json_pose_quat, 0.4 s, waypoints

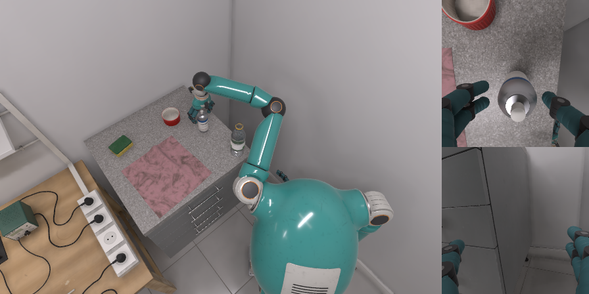R 367 53 518, 42 91 0, 91 -42 -5, 126, tips 0 -75 146, 12 74 147, -12 74 147. L 459 462 978, 8 9 -99, 70 -72 0, 68, tips 0 43 145, 12 -42 147, -12 -41 146. Camera -299 286 1925, 53 6 -85, 10 -99 -1
{"right": {"position": [0.367, 0.053, 0.518], "rotation": [0.395, -0.605, -0.365, -0.587], "gripper": 0.126, "thumb": [0.000, -0.075, 0.146], "index": [0.012, 0.074, 0.147], "middle": [-0.012, 0.074, 0.147]}, "left": {"position": [0.459, 0.462, 0.978], "rotation": [0.025, -0.925, -0.374, -0.054], "gripper": 0.068, "thumb": [0.000, 0.043, 0.145], "index": [0.012, -0.042, 0.147], "middle": [-0.012, -0.041, 0.146]}}

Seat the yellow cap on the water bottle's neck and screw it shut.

{"right": {"index": [0.012, 0.074, 0.146], "middle": [-0.012, 0.074, 0.146]}, "left": {"position": [0.457, 0.461, 1.018]}}
